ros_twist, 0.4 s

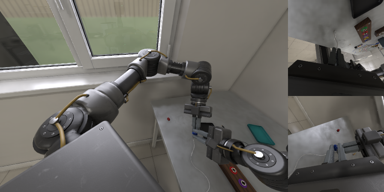R 424 51 130, 29 71 -64, 57 40 71, 13. L 456 60 111, -54 -40 -74, 13 -91 39, 4. Base. Camera 110 60 536, 53 54 -65, 71 -70 0

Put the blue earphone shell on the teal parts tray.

right_twist: {linear: {x: 0.000, y: 0.000, z: 0.000}, angular: {x: 0.00, y: 0.00, z: 0.00}}
right_gripper: {position: 0.000}
left_twist: {linear: {x: 0.024, y: -0.003, z: -0.018}, angular: {x: 0.00, y: 0.00, z: 0.00}}
left_gripper: {position: 0.000}
cmd_vel: {linear: {x: 0.000, y: 0.000}, angular: {z: 0.000}}
